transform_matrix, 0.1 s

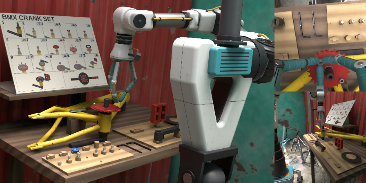R 515 -63 169, 0 1 -100, 44 90 1, 8, tips 0 -9 199, 9 6 199, -11 6 199. Base. Camera -675 800 531, 76 -61 -22, -60 -79 11
matrix: -0.899 0.438 -0.003 0.515 0.438 0.899 0.007 -0.063 0.006 0.005 -1.000 0.169; gripper: 0.008; thumb: 0.000 -0.009 0.199; index: 0.009 0.006 0.199; middle: -0.011 0.006 0.199
base: 0.000 0.000 0.000

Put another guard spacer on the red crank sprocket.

matrix: -0.891 0.453 -0.003 0.525 0.453 0.891 -0.004 -0.073 0.001 -0.005 -1.000 0.171; gripper: 0.000; thumb: 0.000 -0.006 0.198; index: 0.005 0.003 0.198; middle: -0.006 0.004 0.197
